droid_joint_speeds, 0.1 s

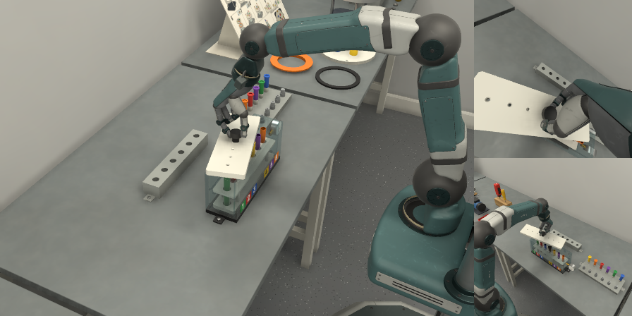R joints -10 9 97 59 15, 524 109 207, -37 9 -92, 92 -4 -38, 13, tips 15 28 124, 16 68 125, 7 44 63. Torso joints 472. Base. Camera 24 1015 938, 38 -69 -62, -87 -49 2

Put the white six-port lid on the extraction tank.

[0.21, -0.03, 0.05, 0.01, 0.21, 1.00, 0.000, 0.000, 0.000, 0.000, 0.000, 0.000, 0.000, 0.000, 0.000, 0.000, 0.000, 0.000, 0.00]
